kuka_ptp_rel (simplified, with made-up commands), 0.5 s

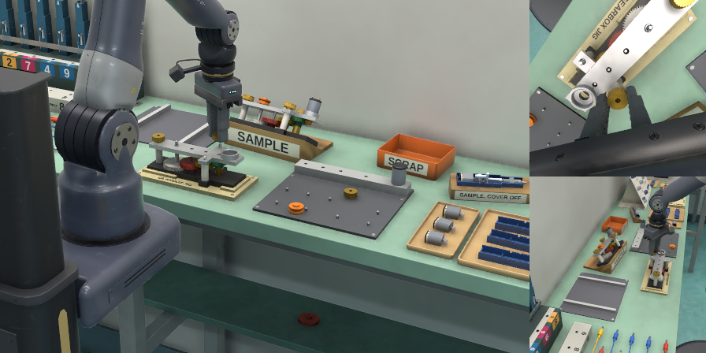R joints 6 24 107 0 50 -156, 414 -36 96, 0 0 -100, 49 87 0, 26. Torso joints 561. Base. Camera -1055 -851 782, 82 39 -42, 44 -90 1

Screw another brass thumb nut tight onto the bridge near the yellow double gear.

PTP_REL {A1 0.18, A2 1.32, A3 -0.06, A4 0.00, A5 -1.26, A6 -0.18}
GRIP(0.0)
